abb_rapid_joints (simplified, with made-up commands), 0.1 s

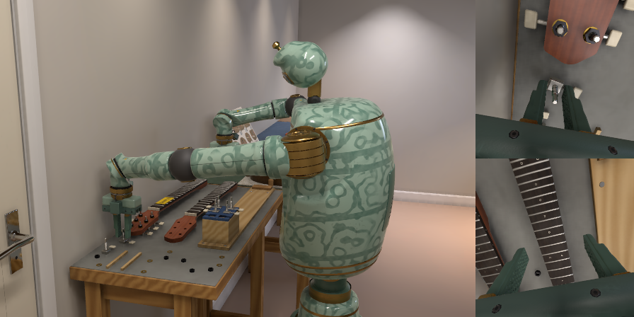R joints 114 70 -119 89 -112 93 -99, 470 -474 102, -1 0 -100, -100 3 1, 76. L joints 89 0 -98 31 120 -94 -33, 632 92 30, 0 0 -100, -100 4 0, 22. Torso joints 327. Base. Camera -90 1447 606, 25 -94 -22, -97 -26 1
T_ROB_R: MoveAbsJ [114.5,70.5,-118.8,89.5,-112.1,93.2,-99.4], v10, fine, tool0;
T_ROB_R: g_MoveTo 76.0;
T_ROB_L: MoveAbsJ [88.6,0.2,-97.5,31.1,119.8,-93.9,-32.9], v10, fine, tool0;
T_ROB_L: g_MoveTo 22.0;
Set_torso [326.6];
Set_base [0.0,0.0,0.0];

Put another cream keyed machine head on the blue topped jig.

T_ROB_L: MoveAbsJ [88.6,0.5,-97.6,31.8,119.7,-93.8,-32.6], v30, fine, tool0;
Set_base [0.0,0.1,0.0];
